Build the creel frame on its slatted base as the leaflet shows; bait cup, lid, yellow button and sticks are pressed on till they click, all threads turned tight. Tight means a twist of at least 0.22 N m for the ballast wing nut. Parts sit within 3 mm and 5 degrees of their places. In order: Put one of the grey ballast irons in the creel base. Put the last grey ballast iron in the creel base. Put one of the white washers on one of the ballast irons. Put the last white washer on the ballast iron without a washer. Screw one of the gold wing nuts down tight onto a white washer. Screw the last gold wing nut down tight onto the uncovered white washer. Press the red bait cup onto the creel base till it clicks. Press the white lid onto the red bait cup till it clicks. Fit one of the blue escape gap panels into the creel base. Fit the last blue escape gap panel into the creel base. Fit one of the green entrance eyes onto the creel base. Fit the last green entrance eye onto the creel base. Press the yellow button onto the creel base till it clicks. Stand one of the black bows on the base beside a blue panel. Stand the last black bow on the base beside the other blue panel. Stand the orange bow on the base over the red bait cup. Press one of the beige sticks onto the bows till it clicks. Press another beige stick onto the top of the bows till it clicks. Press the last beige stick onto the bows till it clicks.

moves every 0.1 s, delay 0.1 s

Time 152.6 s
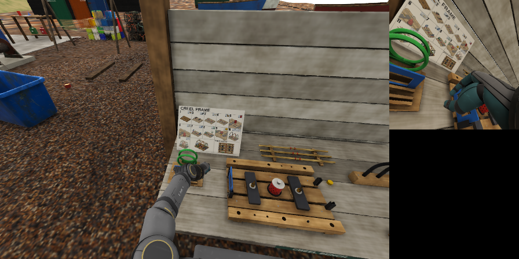C540 R511671366510599513559483579006t512526605i513553605m506536562e484598266

R463500532503473499500
R463500533503473499500
R463501533503474499500
R464503532503475500500
R472513525502480500500
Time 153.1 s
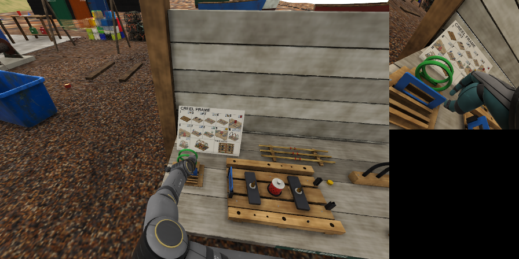C540 R496671378506598519527480594006t512526605i513553605m506536562e488593276

R482522517502486501500
R491523509
R497516504
R500508501
hold
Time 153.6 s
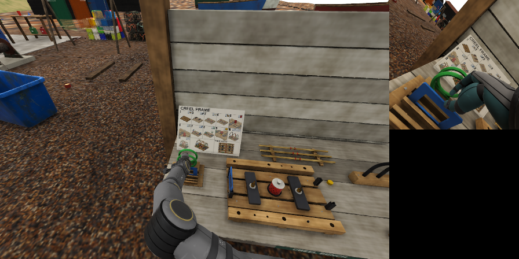C540 R489678384503597522512478597006t512526605i513553605m506536562e490595282

R501501500
hold
hold
R502506500499500500500
R502512499
R503517499
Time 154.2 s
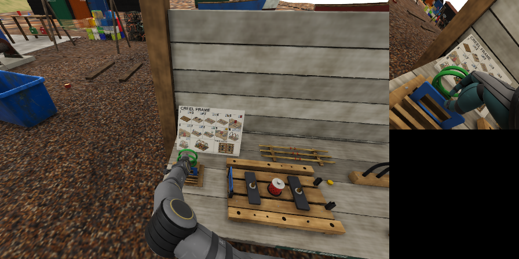C540 R489679384503598522512478597006t512526605i513553605m506536562e490596283

R502517499t500503500i500497500
R502513500t500505500i500495500
R502508500t500505500
Rt500505500i501495500
R501501500500499500500t500505500i501495500
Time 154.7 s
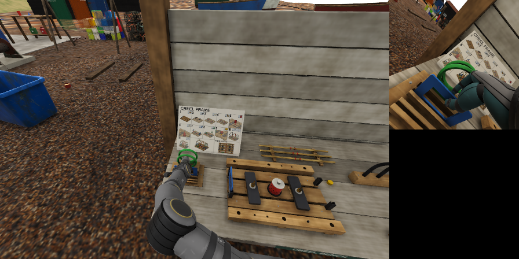C540 R490685384503598521512478597000t513530605i513549605m506536562e490599284

Rt500505500i501495500
Rt500502500i500498500
Rt501505498i501495498
Rt501508496i501490496m500500498
Rt501511495i502488495m500500497
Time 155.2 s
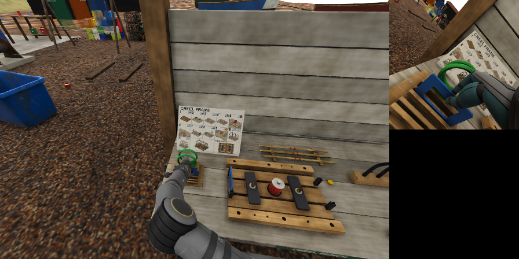C540 R490685384503598521511478597000t513533605i514546606m506536562e490598285

Ri502489496
R501493500t501511496i502489496m500500497
R501482500m500500497
R501466500
R501452500
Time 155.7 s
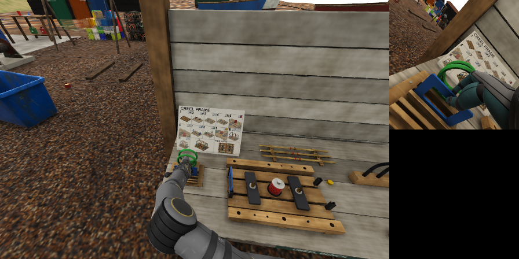C540 R490682384503598521511478597000t513533604i514546606m506536558e491596284

R505440499500501500500m500500497
R513434498499504500500
R528439495499508500500
R547452492499512500500
R563469489498516500500m500501498
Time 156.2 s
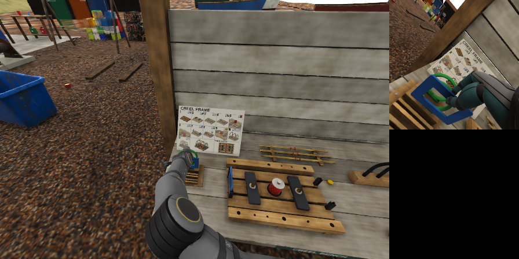C540 R494660383504598521516479596000t512533604i514545606m506536554e495582277

R573483487498519500500
R577492487498520501500
R578497486498521501500
R579499486498521501500
R579500486498521500500
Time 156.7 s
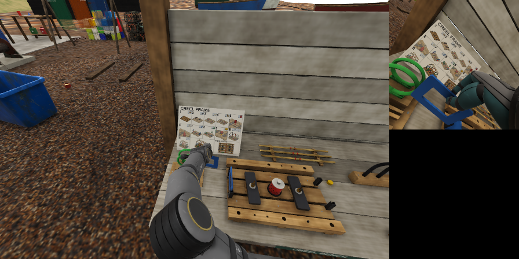C540 R519654378507598518537481591000t512533604i514545606m506537553e498577276

R579500486498521500500
R579500486498521500500e510500517
R579500486498521501500e513500520
R579500486499520501500e515501523
R579501486499520501500e518501526
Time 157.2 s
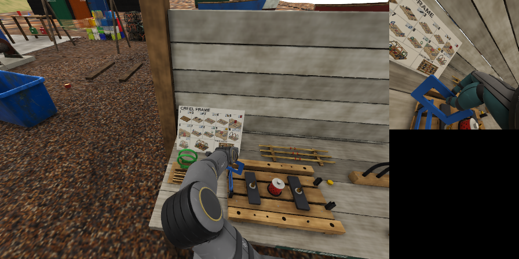C540 R552654372510599512563484576000t512533604i514545606m506537553e503575283

R579500486499520501500
R579501486499521501500
R579500486499521501500
R579500487499521501500
R579500486499520502500
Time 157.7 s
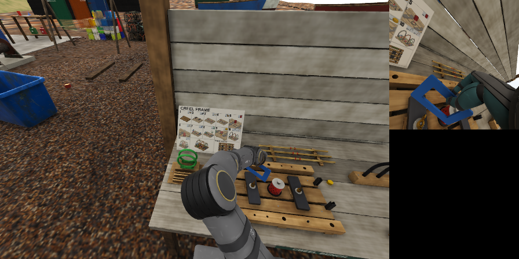C540 R583654367512599508582486556000t512533604i514545606m506537553e512577295

R579500486499520502500
R579500486499520502500
R579500486499521501500
R579500486500521501500
R578501486500521501500
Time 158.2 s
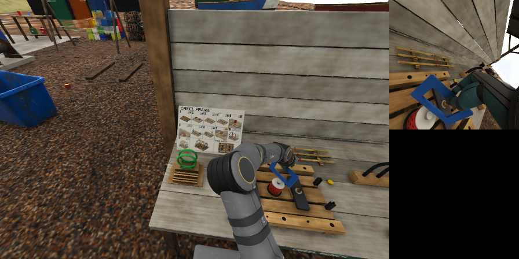C540 R613654361510599503594489532000t512533604i514545606m506537553e527582307

R578500486500520502500
R578500486500520502500t503510497
R579500486500520502500
R578501485500520501500
R577502486500520501500
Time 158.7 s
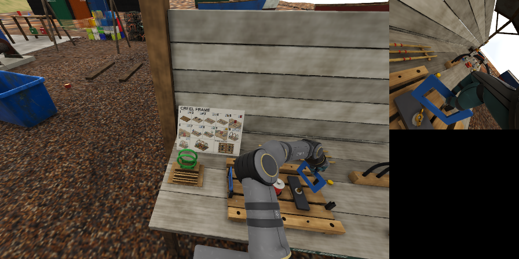C540 R643655356508600500600492505000t513533604i514545605m506537553e549592316

R565509487500517501500
R546519491500512501500
R526525495501507500500e526529499
R511524498e511521501
R504518500
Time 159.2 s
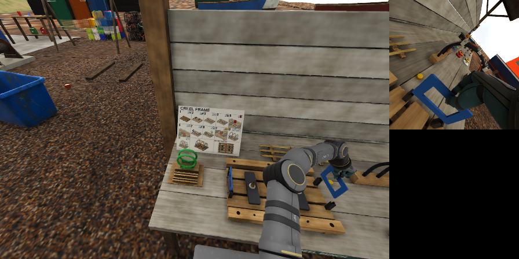C540 R664660352506600499599493486000t513533604i514545605m506537553e567605316

R501512500
hold
R500503500
hold
hold
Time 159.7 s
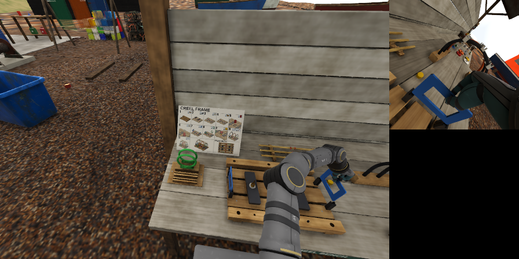C540 R664664352507600499599493485000t513533604i514545605m506537553e567606316

hold
R500500500
hold
R499500500t501511496
hold
R499500500
hold
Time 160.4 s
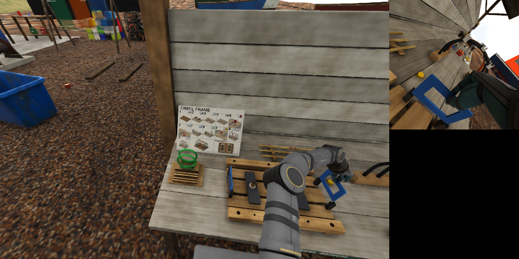C540 R664664352507600499599493486000t513533604i514545605m506537553e567606316

hold
R499500499499500499500
R499501499499501497500
R499502499498501495500
R499502499497502494500
R499503500497501494500
R499504500
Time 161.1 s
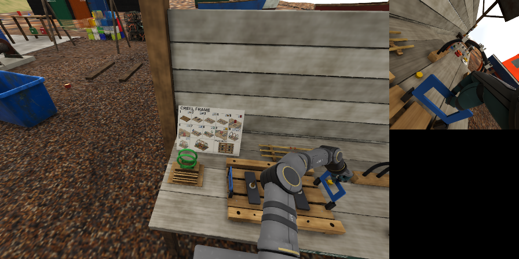C540 R664665352512599497598488485000t513533604i514545605m506537553e564608317

R499506500
R500507500
R500507500
R500508500
R500508500
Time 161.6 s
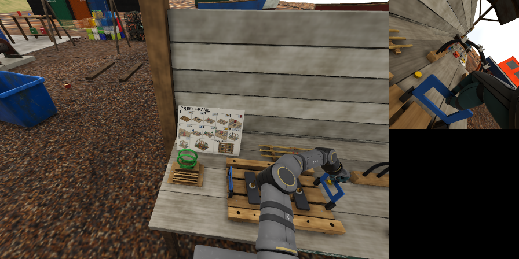C540 R664668352514599496598485484000t513533604i514545605m506537553e564610317

R500508500
R500507500
R500507500
R500507500
R500508500
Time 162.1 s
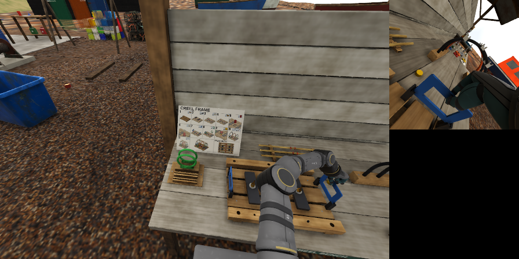C540 R664671352514599496598485484000t513533604i514545605m506537553e564612318

R500508500
R500508500
R500508500
R500507500
R500507500
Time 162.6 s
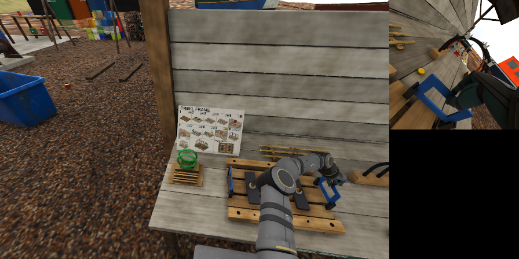C540 R664674352514599496598485484000t513533604i514545605m506537553e564614318

R500507499
R500508499
R500508499
R500508500
R500507500
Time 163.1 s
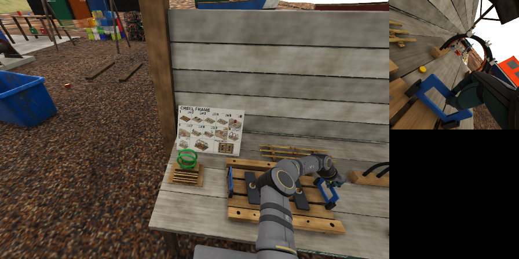C540 R664677352514599496598485484000t513533604i514545605m506537553e565615317

R501507500
R501507500
R500507500
R500506500
hold
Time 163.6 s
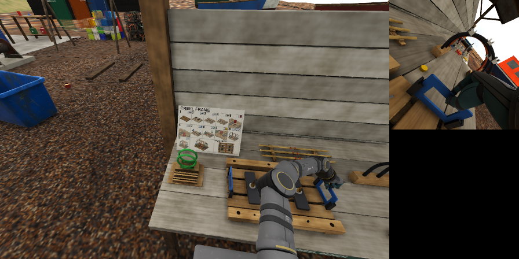C540 R664680352514599496598485484000t513533604i514545605m506537553e565617317

R500499500
R500499500
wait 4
Rt501508497i501491496
R500500500t501503499i501497499
Rt500499500i500501500
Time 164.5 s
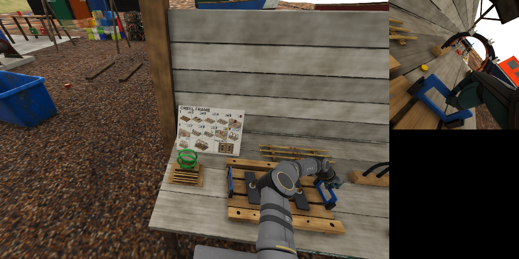C540 R664680352514599496598485484000t513532604i514546606m506537553e565617317

R500498500t500499500
R500490500t500498500i500502500
R500481500t500498500i500502500
R500474500t500495500i499506500m500500501
R500474500t500493500i499508500m500500503
R500481499m500499504
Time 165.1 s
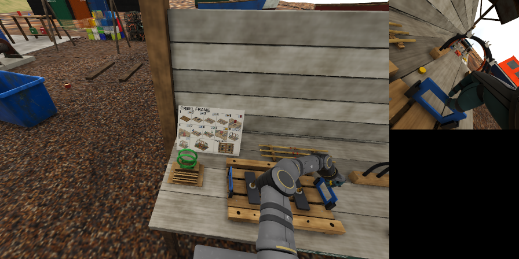C540 R664674352514599496598485484004t513528605i513551606m506537554e564613317

Rm500499506
Rm500500504
Rm499500504
Rm499501503
Rm500500502
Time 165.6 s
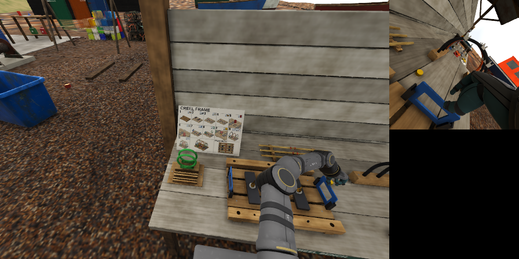C540 R664671352514599496598485484010t513524604i513556606m505536560e564612317

Rm500500502 B500501500
Ri500499500 B498508500
B494520501
B488536502
B484549502
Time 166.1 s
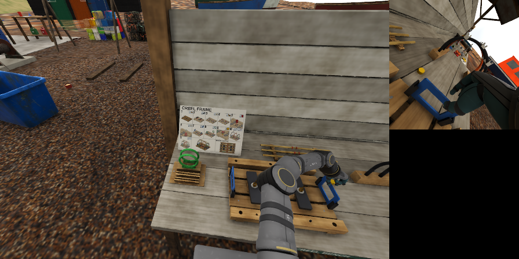C541 R663672351514599495598485484010t513524604i513555606m505536562e563612317

B482557502
B481560503
B481559503
B483554503
B486545502
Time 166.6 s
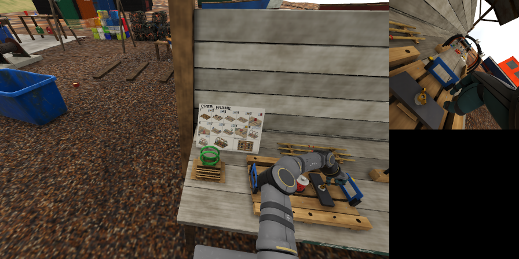C540 R664671352515599496598485484010t513524604i513555606m505536562e565611318

B491531501
B495516500
hold
hold
hold
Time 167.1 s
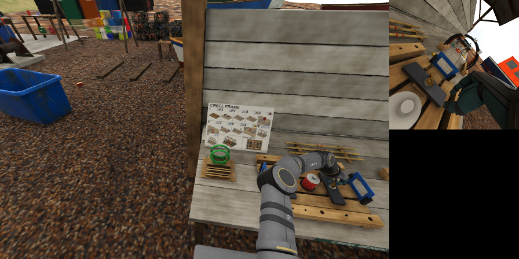C540 R664671351514599496598485484010t513524604i513555606m505536562e564612318

hold
hold
hold
R486498505500495500500t500499500i500501500
R471496511500490501500t500498500i500502500
R453494519500483502500
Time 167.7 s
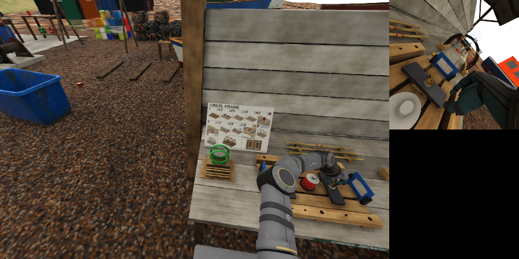C540 R662671352514599496598485486010t513523604i513555606m505536562e561610318

R442493523500479502500
R435492525500476502500
R432492526500475503500
R431492526500475503500
R431492527500475503500
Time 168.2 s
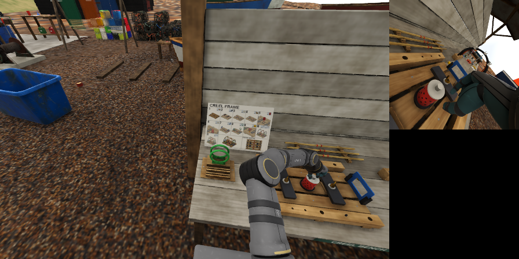C540 R640668361513599500598488515012t512522605i513557606m505537562e544595317

R432492527499475503500
R432491527499475503500
R432491527499475503500
R432491527499475503500
R432491527499475502500
